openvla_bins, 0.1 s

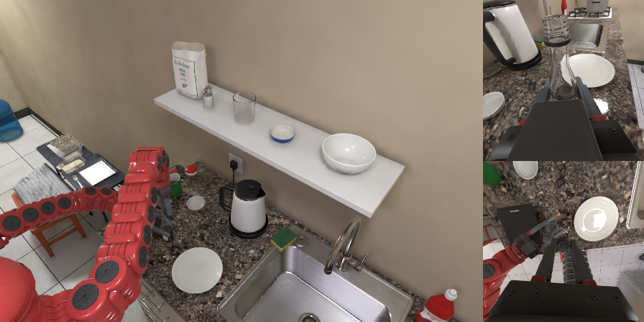R -275 179 1189, 1 75 66, 60 52 -61, 27. L -288 276 1300, 88 47 5, -29 62 -73, 46. Camera 1161, 0 -76 -65

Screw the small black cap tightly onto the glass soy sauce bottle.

121 127 130 128 122 122 0 128 128 128 128 128 128 114
